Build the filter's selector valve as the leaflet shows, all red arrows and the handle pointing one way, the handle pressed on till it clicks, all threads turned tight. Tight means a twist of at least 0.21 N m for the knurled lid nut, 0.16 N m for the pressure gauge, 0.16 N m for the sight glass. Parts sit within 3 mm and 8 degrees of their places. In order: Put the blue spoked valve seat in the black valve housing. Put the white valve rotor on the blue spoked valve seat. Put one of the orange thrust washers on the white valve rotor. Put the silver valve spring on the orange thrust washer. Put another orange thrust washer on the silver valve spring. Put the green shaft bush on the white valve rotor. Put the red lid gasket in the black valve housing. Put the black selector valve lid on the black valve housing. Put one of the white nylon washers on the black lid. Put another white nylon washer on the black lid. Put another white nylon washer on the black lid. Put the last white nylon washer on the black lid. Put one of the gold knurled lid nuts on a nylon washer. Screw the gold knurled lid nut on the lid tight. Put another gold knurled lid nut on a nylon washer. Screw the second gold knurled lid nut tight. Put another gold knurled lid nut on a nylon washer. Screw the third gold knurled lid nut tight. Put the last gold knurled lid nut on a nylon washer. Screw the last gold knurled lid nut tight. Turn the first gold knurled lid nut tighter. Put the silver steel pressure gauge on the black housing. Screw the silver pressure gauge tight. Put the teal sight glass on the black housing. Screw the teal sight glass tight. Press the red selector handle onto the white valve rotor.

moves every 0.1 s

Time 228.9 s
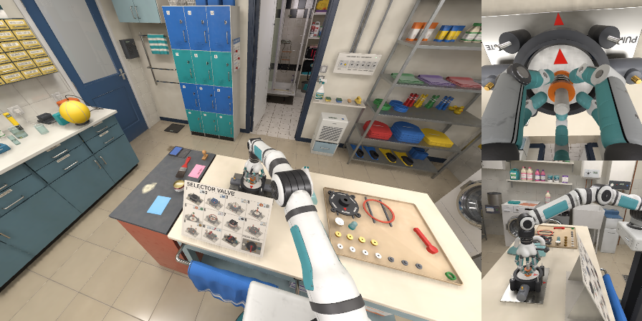C541 R515692424500600500467500594042t500471647i528491647m517524646r483524647l472491647e535598329 E515541

R501479498t500506498i492503497m496494497r505493497l507503497
R501471499t500502500i498501500m499498500r501499500l502501500
R502468497t500503499i496501499m498497499r502497499l504501499
R513472489t500499501i502499502m502502502r498502502l498499502
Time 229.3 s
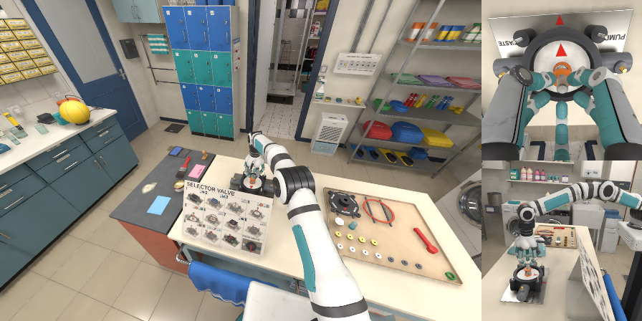C542 R516680424500600500467500594035t500474646i524492646m515520645r485520646l476492646e535592327 E515541

R526477479i502499501m501501501r499501501
R536484470500499500500
R541489465i501500500
R544494464499499500500
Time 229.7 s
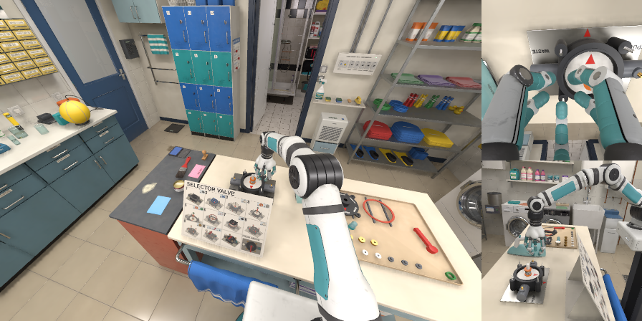C541 R532674412499600500466500594037t500473647i526492647m516522646r484521647l474492647e542574319 E515541

R545496464499498500500
R545498463
R545498463500498500500
R545498464500497499500
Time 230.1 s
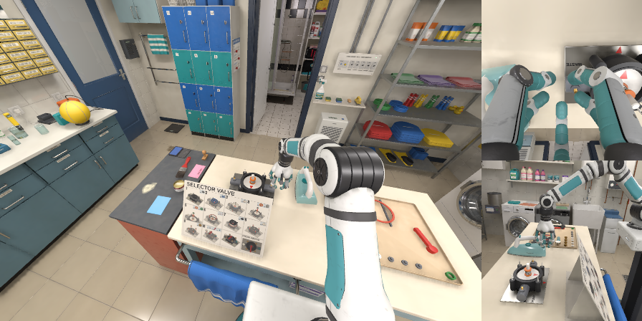C541 R551674397499600500463499593037t500473647i526492647m516522646r484521647l474492647e550561309 E515541

R545499464499497499500
R545499464499498500500
R545499465500498500500
R546499466500497500500
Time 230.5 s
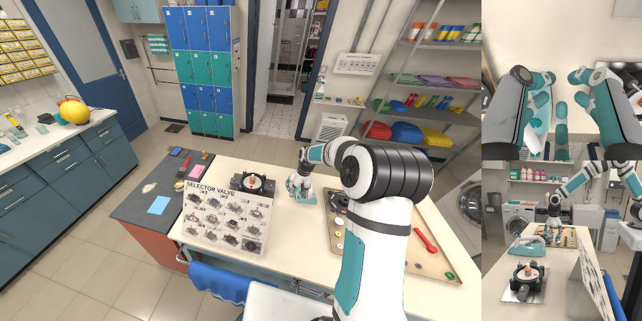C541 R570674382499600500459499591037t500473647i526492647m516522646r484521647l474492647e558553300 E515541

R546500466
R547500466499498499500
R547500466499497499500
R547500467
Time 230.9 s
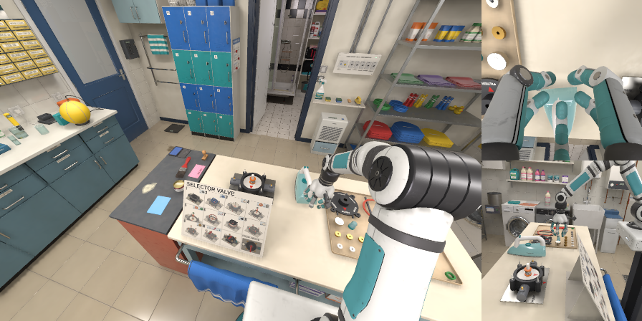C541 R590674368499600500456500590037t500473647i526492647m516522646r484521647l474492647e565549293 E515541

R547501468500498500500
R548501468500497500500
R548501469500497499500
R548501469500498499500
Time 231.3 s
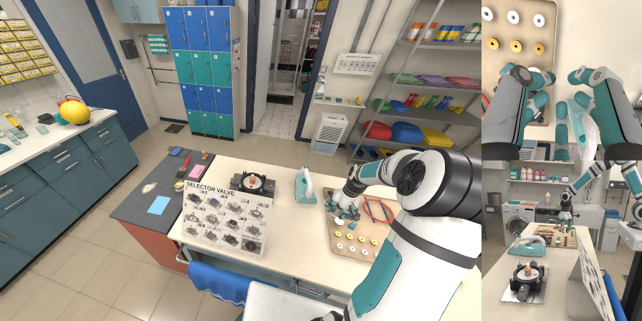C541 R611675355499600500452499588037t500473647i526492647m516522646r484521647l474492647e572547287 E515541

R548501470499498499500
R549502471499498499500
R549502472500498500500
R549502472500497500500
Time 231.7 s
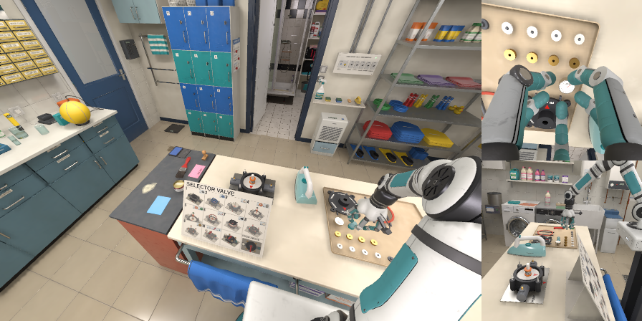C541 R632676343499600500450499586037t500473647i526492647m516522646r484521647l474492647e581548283 E515541

R550502472
R550502474500498499500
R550503474500497499500
R550503475
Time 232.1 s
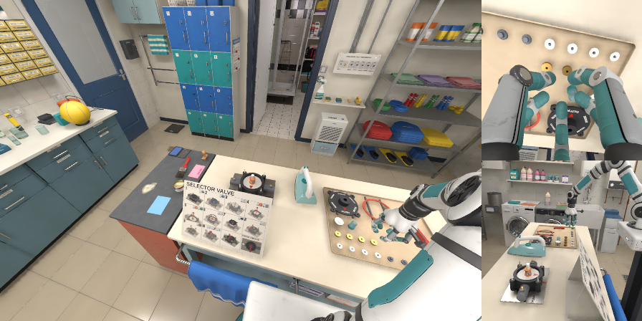C541 R654678333499600500446499584037t500473647i526492647m516522646r484521647l474492647e591552281 E515541

R551503476500498499500
R551503477500497499500
R551503478
R551504478499498499500
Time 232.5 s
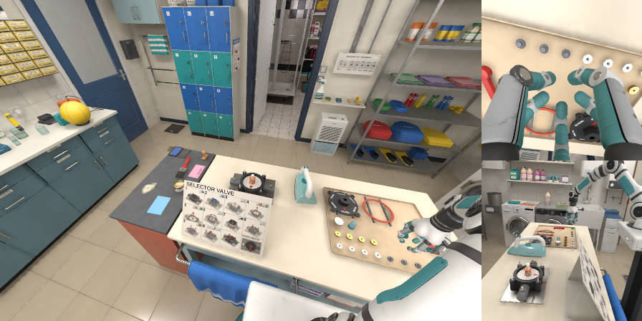C541 R673679325499600500444499583037t500473647i526492647m516522646r484521647l474492647e602559279 E515541

R551504478499497500500
R551504478500497500500
R551505478500498499500
R550509478500498499500
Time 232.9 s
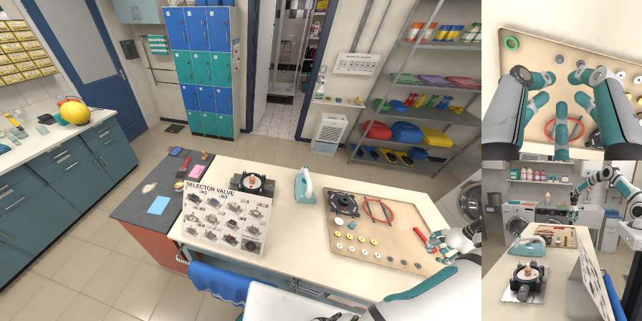C541 R698682315499600499440500580037t500473647i526492647m516522646r484521647l474492647e615571277 E515541

R549512479500498499500
R547517480
R543523481500499499500
R535531484
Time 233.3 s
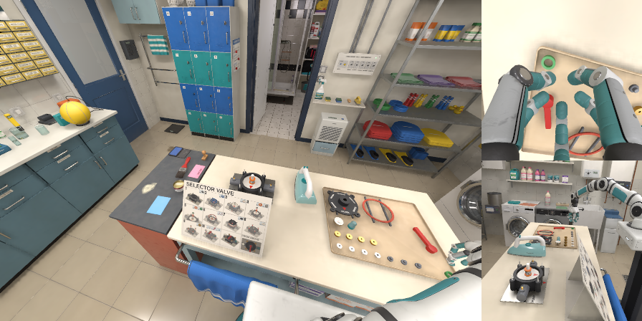C541 R718691306499600499438500579037t500473647i526492647m516522646r484521647l474492647e627591275 E515541

R525536488500499499500
R513534494
R504526498
R500514500
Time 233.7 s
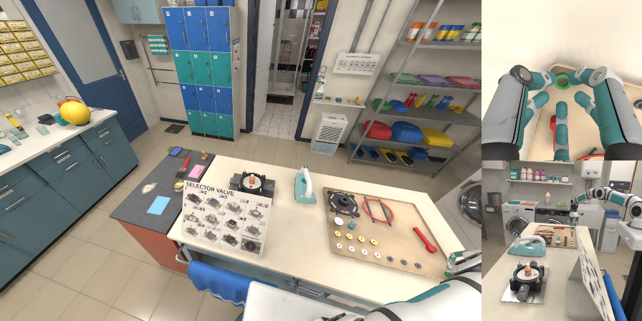C541 R724704304499600499438500578037t500473647i526492647m516522646r484521647l474492647e633608274 E515541

hold
R499499499
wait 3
R498499500
R497499500
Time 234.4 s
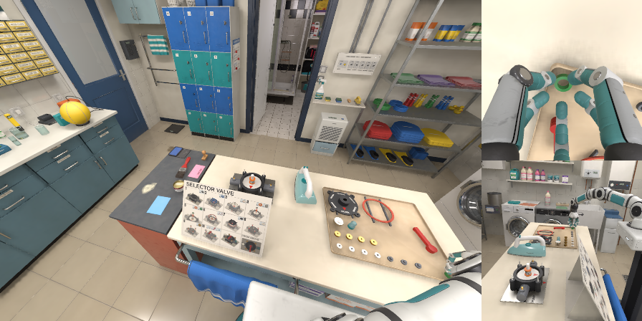C541 R724705304499600499438500578037t500473647i526492647m516522646r484521647l474492647e633609274 E515541

R497498500
R498498500
hold
hold
Rt500502500i498501500m499499500r502498500l503501500
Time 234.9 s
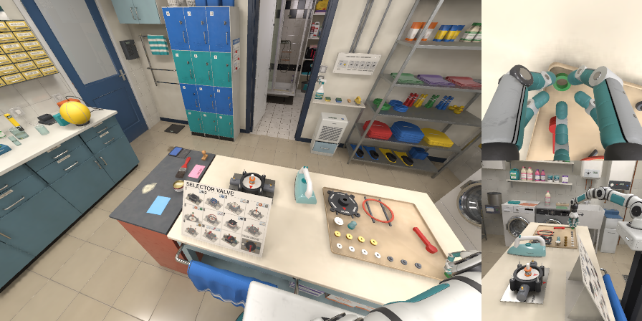C541 R723705305499600499438500578037t500473647i526492647m516522646r484521647l474492647e633608274 E515541

Rt500506500i494502500m497496500r503496500l505502500
Rt500505500i491503500m495493500l506502500
Rt500505500i495502500m497496500r503496500l506502500
Rt500505500i494502500m497496500r503496500l506502500
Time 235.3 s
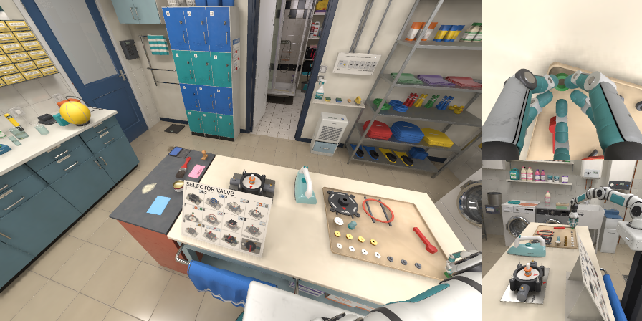C541 R723705305499600499438500578026t500479647i519494647m512517647r488517647l480494647e633608274 E515541

Rt500503500i499500500l503501500
Rt500504498i493502497m496495497r503495497l506502497
Rt500502500i498500500m499499500r501498500l502500500
Rt500502499i496501498m498498498r502497498l504501498
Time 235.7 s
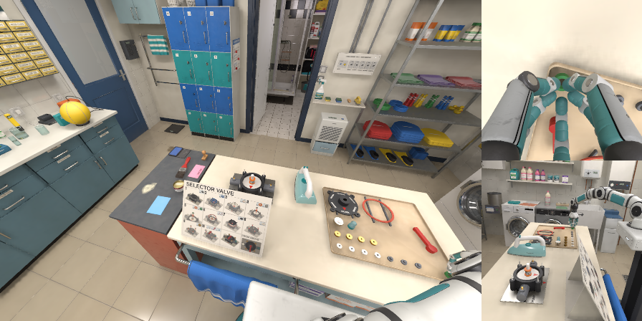C541 R723705305499600499438500578017t500483646i515495646m510514646r490513646l485495646e633608274 E515541

Rt500505498i493502496m496495497r505494497l508502496
Rt500500501i501500501m500500501r500500501l499500501
Rt500501500i499501500m499499500r501499500l502501500
R498500500t500497501i505499502m502503502r497503502l495499502
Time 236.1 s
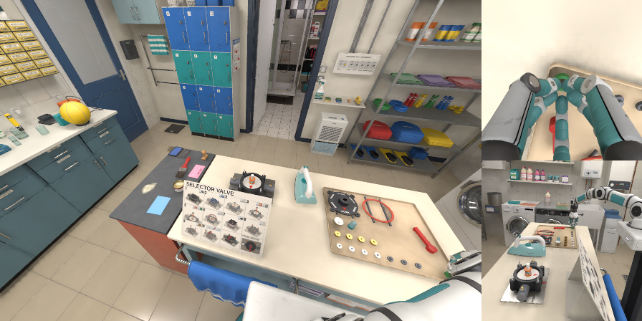C541 R723705305499600499438500578013t500485646i513496645m509512645r492511646l487496646e633608274 E515541

R497506501i503499501m501501501r499502501l497499501
R497511502t500499501
R497511502
R497507502
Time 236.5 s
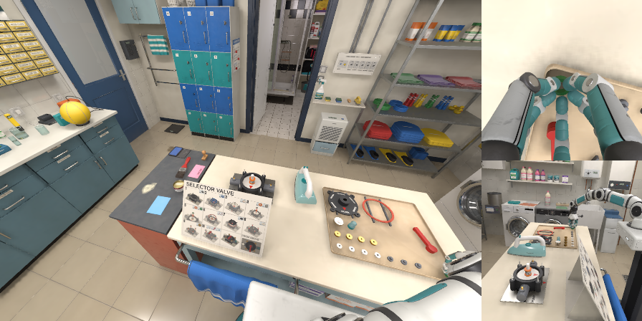C541 R723709306499600499438500578017t500483647i516495646m510513646r491513646l485495646e633610275 E515541

R496503504
R494501506
R494501508
R494501508
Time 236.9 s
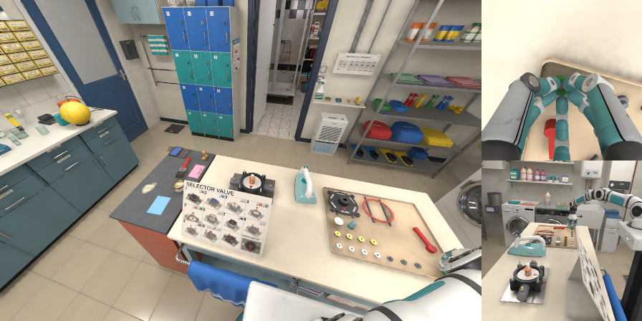C541 R722709308500600499438501578017t500483647i515495646m510513646r491513646l485495646e632610276 E515541

R494501507i501500501
R493501507t500501499
R493501507l498501501
R494500506
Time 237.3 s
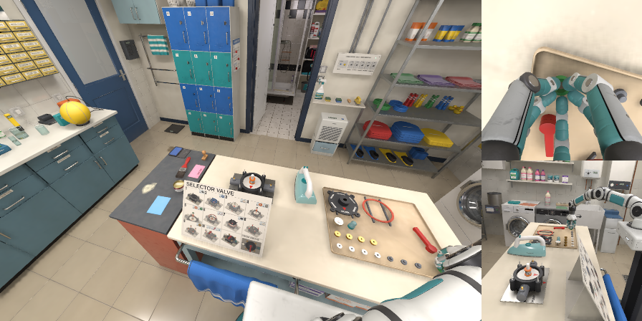C541 R720709311500600499438501578017t500483647i515495646m510513646r491513646l485495646e632608278 E515541

R496496504
R497494501
hold
Rl500499500
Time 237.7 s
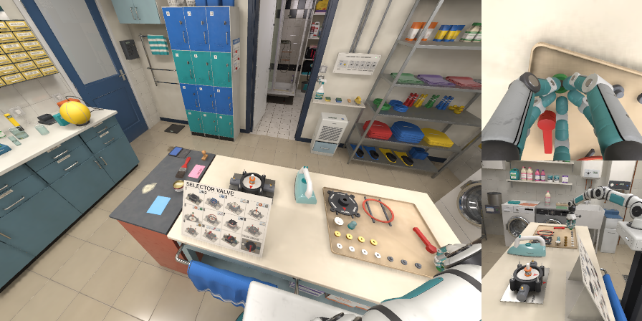C541 R719708312500600499438500578016t500484646i516495647m510513646r491513646l484495647e631607278 E515541

R499498499
R499498500
Rt500497500i502499500m501502500r498502500l498499500
Rt500493500i506498500m504505500r496505500l495498500
Rt500490500i509497499m505508500r494508500l491497499
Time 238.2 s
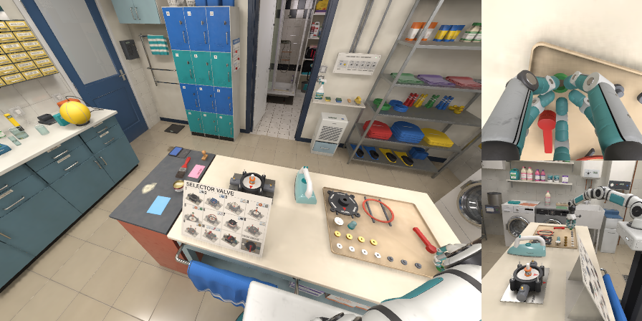C541 R719708312499600499438500578023t500480646i519494647m511516646r489516646l481494647e631607278 E515541

Ri508497500m505507500l492497500
Rt500495500l494498500
hold
Rr499501500
Ri501500500
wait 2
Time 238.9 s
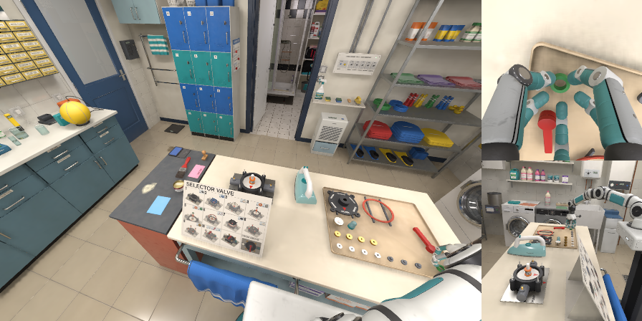C541 R719708312499600499438500578037t500473646i525492647m516522646r484521646l474491646e631607278 E515541

R499501497
R500504496
R500508497
R499509499
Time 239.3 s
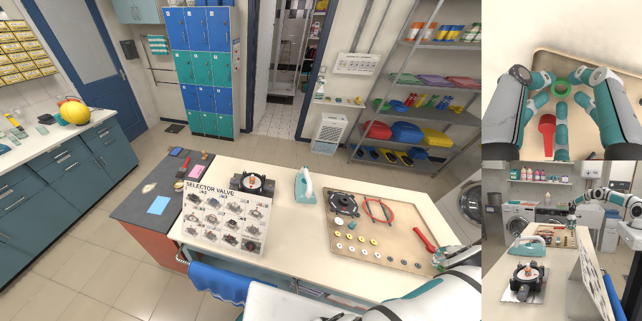C541 R719710311499600499438500578037t500473646i526492647m516522646r484522646l474491646e632609278 E515541

R499506499
R499501499
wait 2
Rt500503500i497501500m499498500r501498500l502501500
Rt500504500i495501500m498497500r502497500l504501500
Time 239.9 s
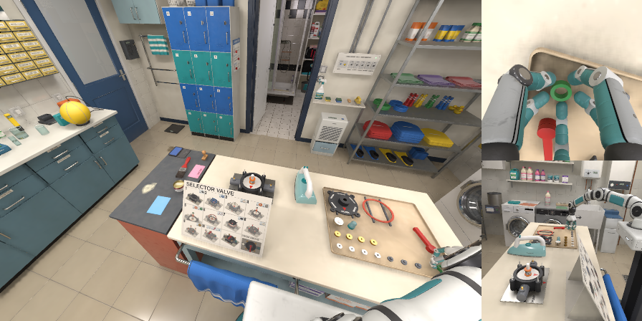C541 R719712311500600499438500578035t500474646i525492647m515521646r485521646l475492646e632610278 E515541

Rm498497500
Rt500504500i495501500m497496500r502497500l504501500
Rt500504500i495502500r502497500l504501500
Rt500504500m497496500r502497500l504501500
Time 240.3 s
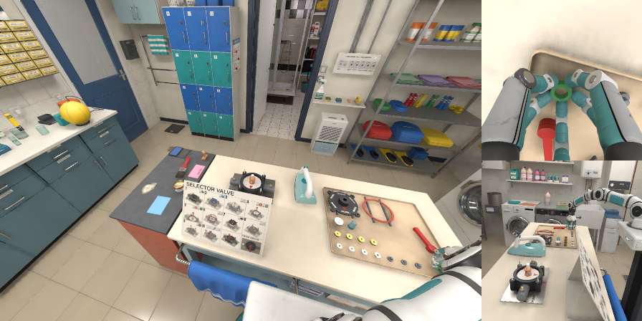C541 R719712311500600499438500578027t500479646i520493647m512517646r487518646l479493646e632610278 E515541

Rt500500501i500501500m497496500r500501500l504501500
Rt500499500m499498500l499500500
Rt500504498i493502497m497496497r504495497l505502497
Rt500509495i487504493m494492494r507490494l511504494
Rt500512494i483505491m491488491r510486492l516505491
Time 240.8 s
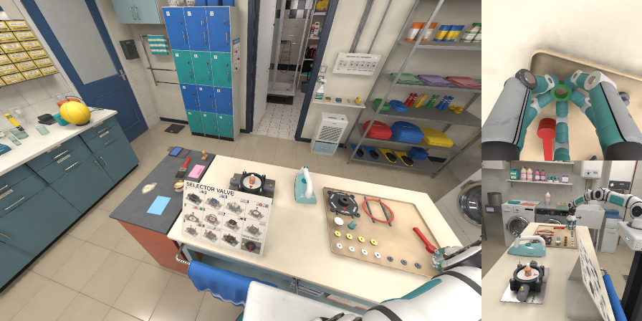C541 R719712311499600499438500578025t500480646i518494646m511516646r488518646l480493646e632610278 E515541

Rt500510495i485505492l515505492
Rm492488493
Rm493489493r508488493
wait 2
R499491500
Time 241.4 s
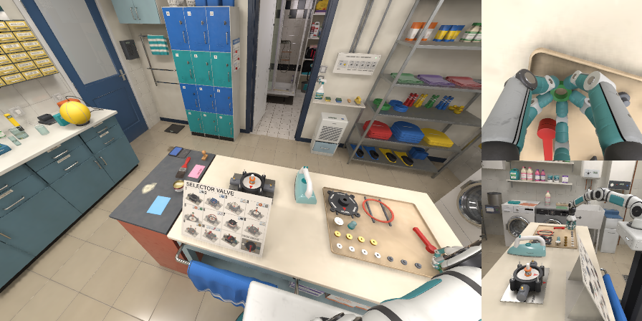C541 R719712311500600499438500578023t500480646i518494646m511515645r488517646l480494646e632610278 E515541

R498482500
R497470500
R494463501
R488456506
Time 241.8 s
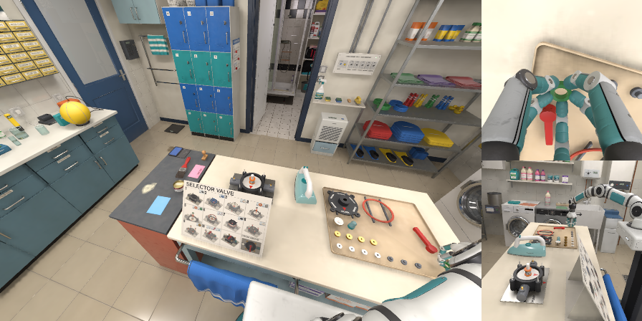C541 R718701312500600499438500578023t500480646i518494646m511515645r488517646l480494646e630601277 E515541

R480455511i486506492
R471458515
R463464519
R458471522
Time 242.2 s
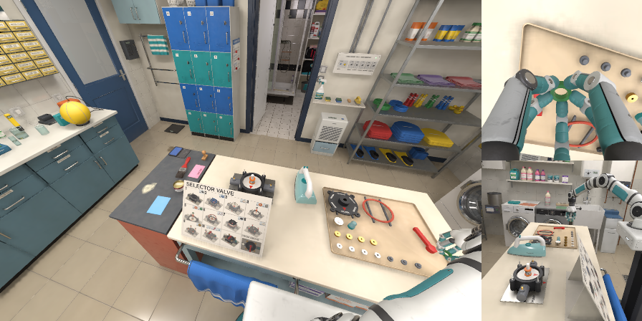C541 R707684318500600499438501578023t500480646i518494646m511515645r488517646l480494646e621582279 E515541

R455478524
R453483525500501501500
R453487526
R452490526m494489494r508487493
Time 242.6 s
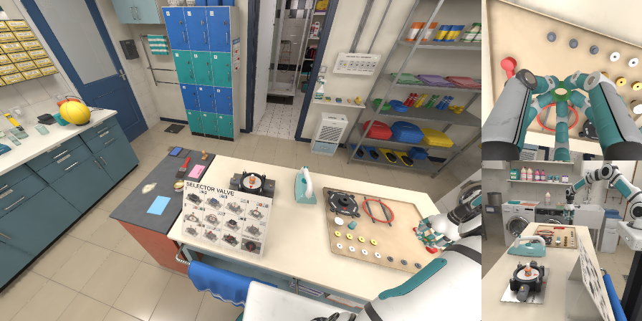C541 R688676329500600499439501579023t500480646i518494646m511515645r488517646l480494646e610568282 E515541

R451492526
R451493526
R452493526
R452493526501501500500
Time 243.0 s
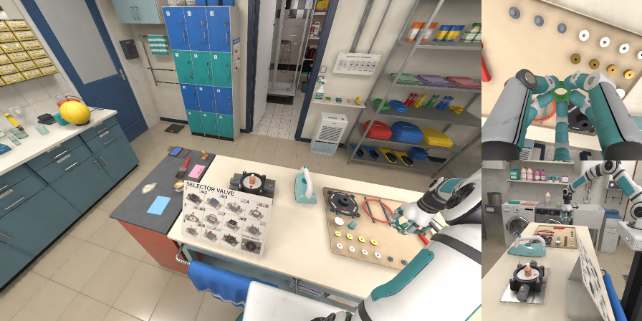C541 R667674340500600499439501579023t500480646i518494646m511515646r488517646l481494646e599560285 E515541

R451493526
R451494526i487507493r508486492
R452494526500500501500
R452494526
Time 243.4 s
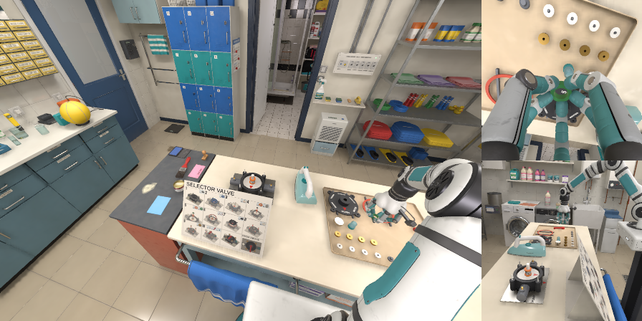C541 R649672350500600500439500580023t500480646i518494646m511515646r488517646l481494646e588555288 E515541

R452494526
R452495526
R452495526
R452496526500501500500
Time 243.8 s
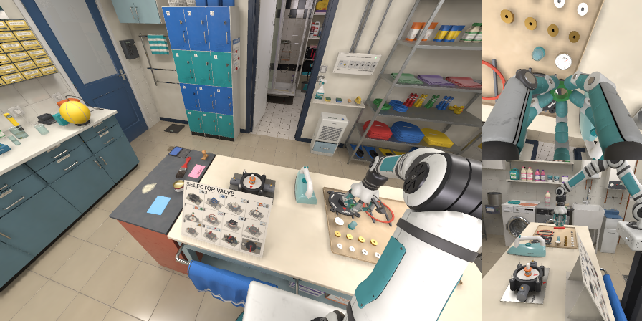C541 R626669363500600499439500580023t500480646i518495646m511515646r488517646l481494646e579552291 E515541

R452496526
R452496526
R453496526
R453496526
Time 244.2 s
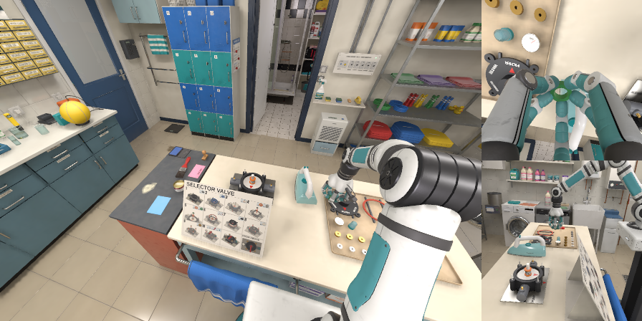C541 R605668375501600499440501580023t500480646i518495646m511515646r488517646l481494646e571552295 E515541

R452496526
R452497526501501501500
R453498526
R453498525
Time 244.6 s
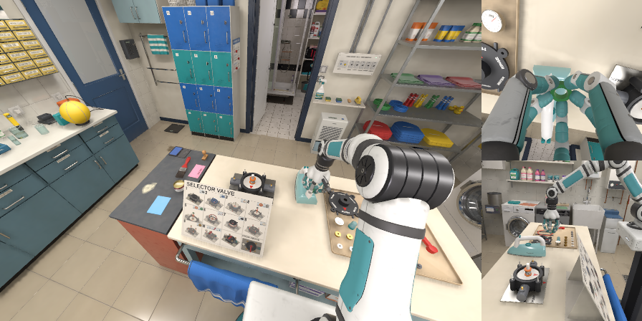C541 R584667386500600500441501581023t500480646i518495646m511515646r488517646l481494646e564554300 E515541

R453498526
R453499526
R453499526i486506492r509486491
R453499525
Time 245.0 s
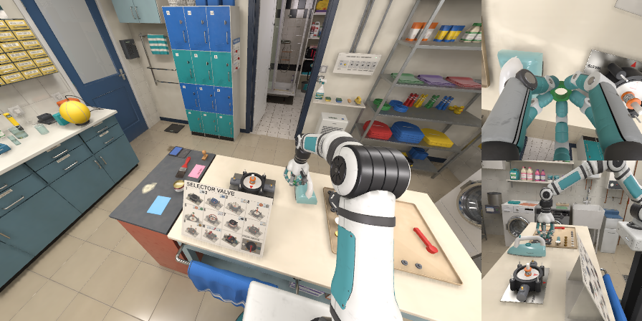C541 R564667398500600500441501581023t500480646i518494646m511515646r488517646l481494646e556559306 E515541

R453499526500501501500
R453499526
R453499526
R453500525
